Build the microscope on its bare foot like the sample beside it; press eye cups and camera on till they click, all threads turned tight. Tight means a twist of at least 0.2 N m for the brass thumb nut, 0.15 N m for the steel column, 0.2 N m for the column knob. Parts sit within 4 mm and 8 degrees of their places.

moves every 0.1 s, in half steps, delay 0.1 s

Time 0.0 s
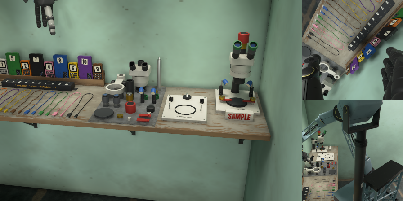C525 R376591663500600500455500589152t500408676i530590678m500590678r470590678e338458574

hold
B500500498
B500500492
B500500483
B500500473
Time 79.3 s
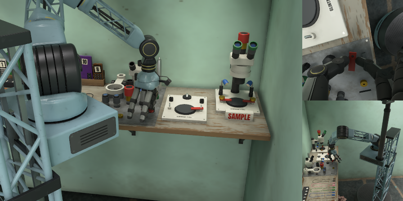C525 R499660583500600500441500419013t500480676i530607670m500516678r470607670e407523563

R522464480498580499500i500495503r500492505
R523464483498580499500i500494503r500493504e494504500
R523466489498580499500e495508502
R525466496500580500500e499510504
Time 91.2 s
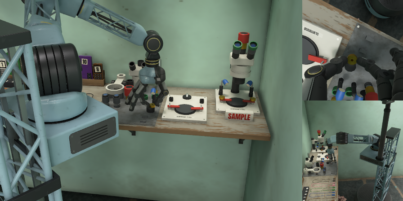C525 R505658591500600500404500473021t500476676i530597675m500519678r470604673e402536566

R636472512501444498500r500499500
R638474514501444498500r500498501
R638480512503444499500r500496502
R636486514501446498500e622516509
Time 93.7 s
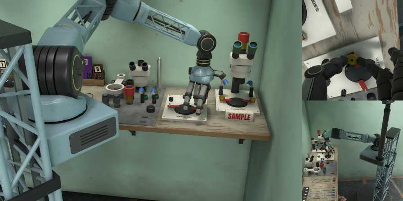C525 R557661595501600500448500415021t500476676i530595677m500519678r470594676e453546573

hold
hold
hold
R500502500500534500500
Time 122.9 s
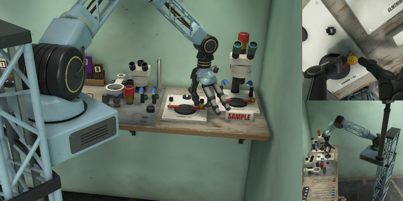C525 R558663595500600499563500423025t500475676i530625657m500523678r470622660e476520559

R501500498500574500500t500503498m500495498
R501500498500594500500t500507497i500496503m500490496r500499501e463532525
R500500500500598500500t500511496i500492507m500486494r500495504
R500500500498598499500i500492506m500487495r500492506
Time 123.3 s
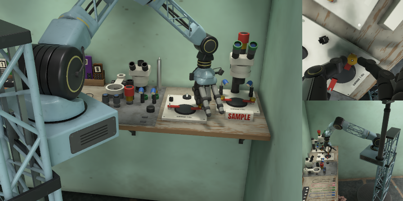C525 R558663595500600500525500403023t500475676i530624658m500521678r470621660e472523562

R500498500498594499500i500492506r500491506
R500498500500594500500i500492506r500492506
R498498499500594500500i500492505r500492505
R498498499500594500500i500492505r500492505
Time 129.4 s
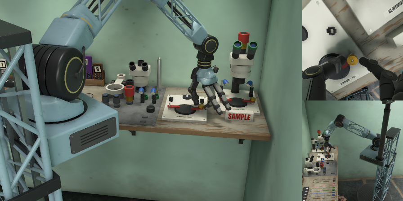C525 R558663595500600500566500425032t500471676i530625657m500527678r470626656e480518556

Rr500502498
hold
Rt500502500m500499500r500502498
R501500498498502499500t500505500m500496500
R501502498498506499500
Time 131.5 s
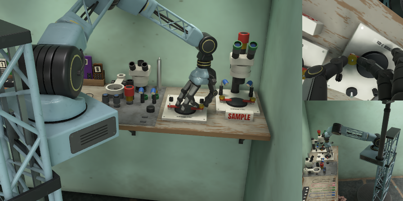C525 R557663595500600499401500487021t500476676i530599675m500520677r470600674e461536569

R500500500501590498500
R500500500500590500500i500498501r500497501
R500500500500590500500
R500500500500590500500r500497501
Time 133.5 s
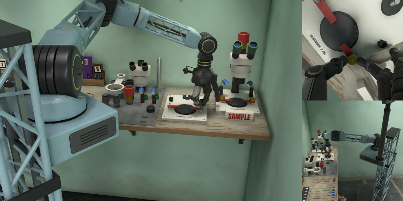C525 R558663596500600499563501578021t500476676i530596676m500520677r470594676e452552574

R500498500500430500500i500501500
R500498500500412500500t500499500m500501500
R501498498500410500500
R498498499500410500500t500498500m500502500
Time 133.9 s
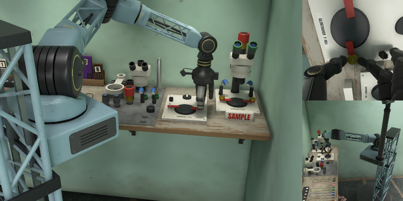C525 R558662596500600499514501599025t500474676i530598676m500522678r470594676e454547573

R501500498500410500500t500498500
R498502499500408500500
R500500500500410500500i500509495m500502500r500510495
R498498499500410500500t500499500i500515491r500517491
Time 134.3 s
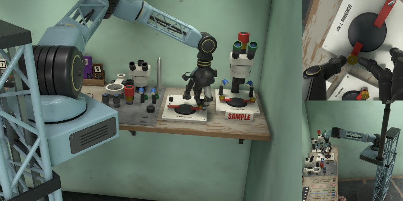C525 R558663596501600499459501591028t500472676i530598676m500524678r470595676e456544572

R499498497499410502500i500520487m500502500r500517490
R501500498499408502500i500517488r500516489
R501500498500410500500i500512491r500514490
R498500499502410501500i500507494r500510492
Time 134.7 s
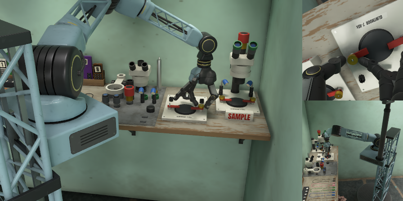C525 R558663595500600499413501550031t500472676i530619662m500526678r470615664e459539570

R500498500502410501500r500506495
R501500498500410500500i500503497r500502498
R501500498500410500500r500505496
R498498499500408500500
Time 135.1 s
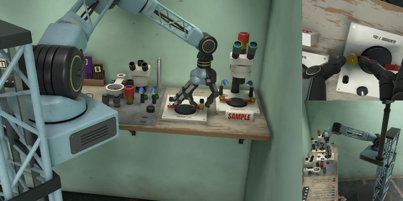C525 R557663595500600499402500481031t500472676i530622659m500526678r470622660e463533568

R501498498500406500500i500504496r500503497
R503500499500406500500i500504496
R500500500500406500500
R500500500499406502500
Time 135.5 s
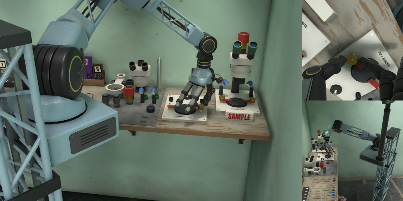C525 R558663595501600499434500425031t500472676i530622660m500526678r470624657e467528565

R500498500499404502500
R501500498500404500500
R503500499502402501500
R501498498502402501500
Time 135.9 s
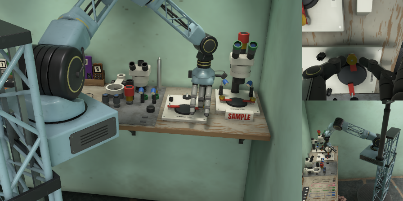C525 R558663595500600499496499400031t500472676i530622660m500526678r470625657e473522561

R502500501499402502500
R500500500500400500500
R500502500500414500500
R501500498500450500500
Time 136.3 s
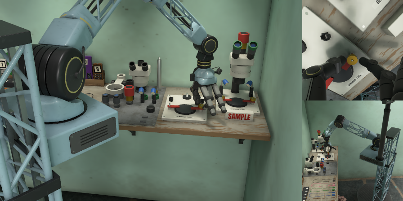C525 R558663595500600499559499419031t500472676i530622660m500526678r470625657e479518557

hold
hold
R500500500
Rt500501500i500503497
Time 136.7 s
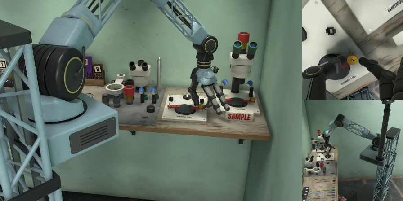C525 R558663595500600499565499424031t500471676i530622660m500526678r470625657e480518556

Rt500505500m500496501
R500498500500504500500
R500498500500506500500t500505500m500495500
R501500498500510500500t500500499m500494500
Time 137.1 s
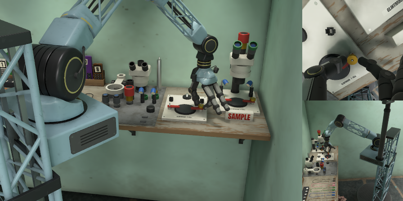C525 R558663595500600499563499422025t500474676i530621661m500523679r470625657e480518556

R501500498500538500500t500502499m500498499
R501500498500574500500t500506498i500503498m500493497r500498502
R500500500500596500500t500511497i500499501m500489496r500493506
R500500500500598500500t500513496i500494505m500486495r500493506
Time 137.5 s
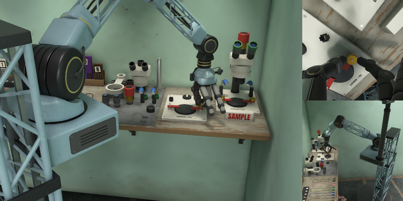C525 R558663595500600499533499406023t500474676i530622660m500521678r470624658e477519558

R500500500500596500500i500492506r500492506
R501500498499596497500t500510497i500491507r500492506
R500500500499598497500i500493505r500492506
R500500500498596499500i500492505r500492505
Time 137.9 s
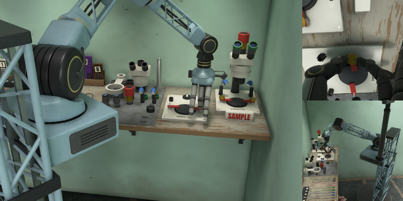C525 R558663595500600499459499409020t500476676i530612667m500520678r470613666e469526564

R500500500500594500500i500495503r500492505
R500500500500594500500i500495503r500492505
R498500499500594500500i500494503r500492505
R500500500500594500500i500494503r500492504
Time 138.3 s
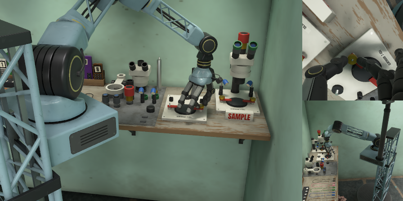C525 R558663595500600499416500446020t500477676i530606671m500520678r470604672e465530566

R500500500498592499500
R500500500498592499500i500495502
R500502500500592500500i500495502r500496501
R500502500501592498500i500495502
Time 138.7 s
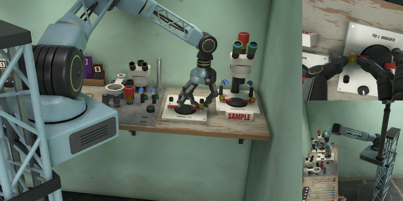C525 R558662596500600499401500516020t500477676i530598675m500520678r470597675e460537570

R500502500500592500500
R500504500500592500500
R500504500500590500500t500505498i500501500m500491497r500502500
R499506497498590499500t500503499i500506497m500494499r500507497
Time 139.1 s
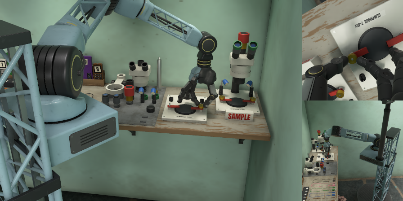C525 R558662596500600500425500566018t500478675i530596676m500519677r470594676e458540571

R500506500500590500500t500503499i500509495m500495499r500510495
R502506501500590500500i500510495r500510495
R501506498500590500500i500508496r500509495
R500506500500590500500
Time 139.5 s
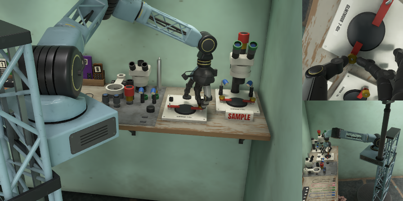C525 R558662596501600499485501599018t500478675i530607670m500519677r470606670e454546573

R498508499500590500500i500503498r500504498
R500506500500590500500
R500506500500590500500r500501499
R500506500500580500500
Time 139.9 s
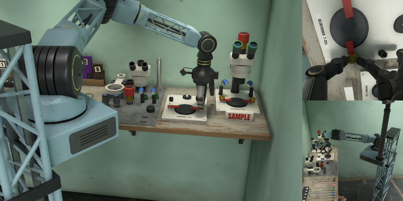C525 R558662596501600499546500589017t500478675i530610668m500519677r470610668e453550574

R498506499500550500500
R497508501
hold
hold
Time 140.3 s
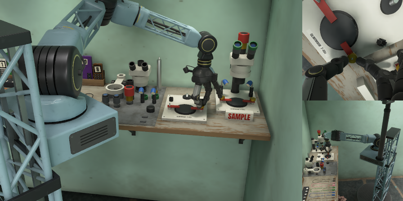C525 R558662596501600499564500576017t500478675i530610668m500518677r470610668e452551574

R500500500500500500500
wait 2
Rt500503500
R500500500500500500500
Rm500496499
Rt500504499
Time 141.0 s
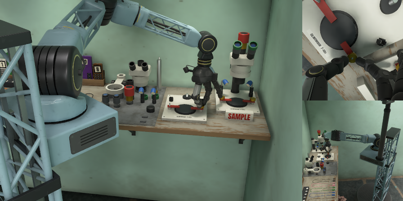C525 R558661595501600499565500576015t500479675i530610668m500517677r470610668e452551574

Rm500495499
hold
R497506501500498500500t500501499i500503498m500498499r500503498
R497510501501494503500t500496500i500509494m500504500r500509494
R496512500501468503500t500492501i500513490m500510501r500512491
R497510503501436503500t500491502i500511491m500510502r500511491
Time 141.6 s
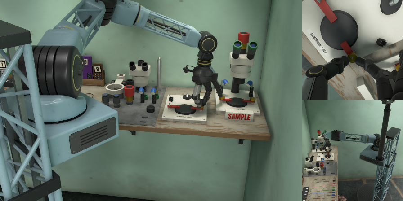C525 R558661595500600499563500578015t500479674i530617664m500517676r470616664e452551574

R497508501500416500500t500491502m500510502r500507494
R500502500500410500500t500494501m500505501
R499498497500410500500t500498500i500505496m500501500
R500496500500410500500
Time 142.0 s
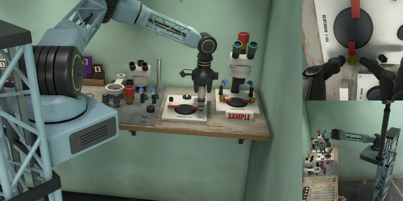C525 R558663596500600499511501599035t500470676i530622660m500528678r470624657e454548573

R500500500500412500500t500501500i500502498
R498500499500412500500
R500498500500412500500t500501500
R499498497499410502500
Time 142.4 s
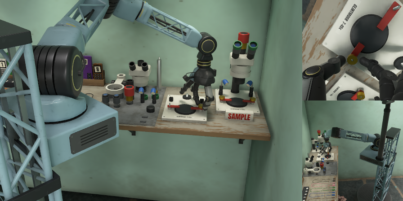C525 R558663596500600499444501583034t500471676i530625657m500527678r470624657e456542572

R501500498499410502500
R501500498500410500500
R498500499500408500500
R498500499500408500500e523464485
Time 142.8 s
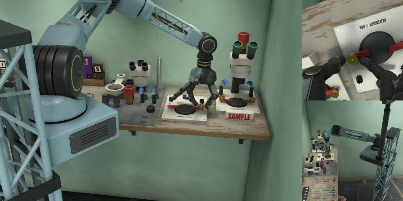C525 R557663595500600499406501533033t500471676i530625657m500527678r470624657e459538570

R501498498502408501500
R503498499502408501500
R500498500500408500500
R500500500500408500500
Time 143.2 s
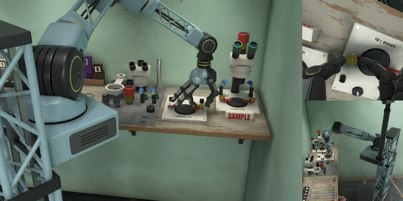C525 R558663595500600500403500478033t500471676i530625657m500527678r470624657e463532567

R501500498499406502500
R501500496499404502500
R502498501500404500500
R500498500500404500500
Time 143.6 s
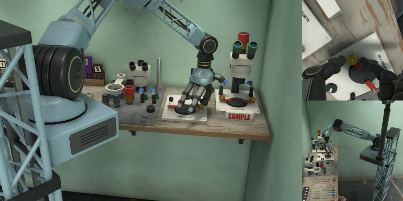C525 R558663595500600499444499417033t500471676i530625657m500527678r470624657e469526563

R501500498500404500500
R500500500502404501500
R501500498501404503500
R500498500499402502500
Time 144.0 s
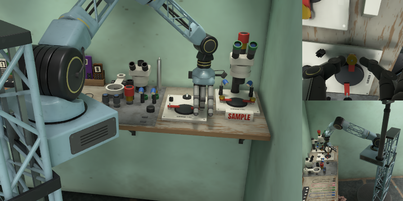C525 R558663595500600499499499400033t500471676i530625657m500527678r470624657e474522560

R502498501500420500500
R499500502500458500500
R501502498
R498508499500500500500
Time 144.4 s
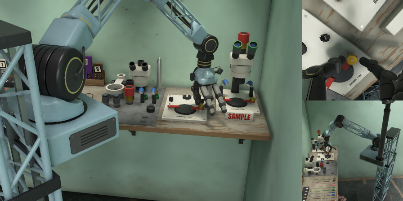C525 R558663595500600499543499410033t500471676i530625657m500527678r470624657e479518557

R500508500
hold
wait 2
Rt500504500m500496500
R500500500500502500500t500506500m500495500
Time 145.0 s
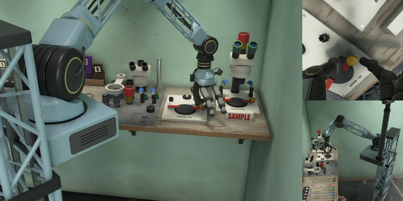C525 R558664595500600499543499410033t500471676i530625657m500527678r470624657e479519557

Rt500506500m500495500
R500500500500504500500t500501500m500495500
R501500498500504500500m500495500
R501500498500504500500t500502499m500499499
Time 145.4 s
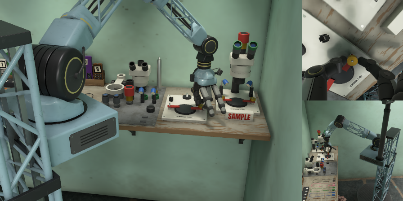C525 R558664595500600499541499409024t500474677i530625657m500522678r470624657e479519557

R500500500500504500500t500512496i500497503m500487495r500497503
R500500500500506500500t500522492i500493506m500474488r500493506
R500500500500508500500t500527488i500493506m500465482r500493506
R501500498500510500500t500526489i500492506r500492506
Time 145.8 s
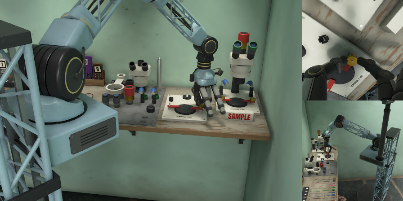C525 R558664595500600499538499408021t500476676i530622659m500520678r470622659e478520558

R501498498500522500500i500492506r500492506
R501498498500532500500i500492506r500492506
R501498498500532500500i500492505r500492505
R501498498500522500500i500492505r500492505
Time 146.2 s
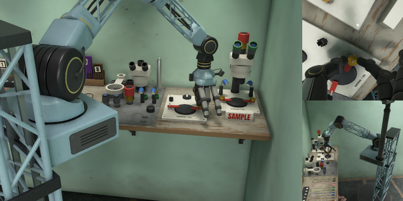C525 R558664595500600499523499403020t500477676i530611668m500520677r470611668e477521559

R501498498500516500500i500493504r500492505
R501498498500516500500i500492504r500492505
R501498498500516500500r500493504
R501498498500516500500i500494503
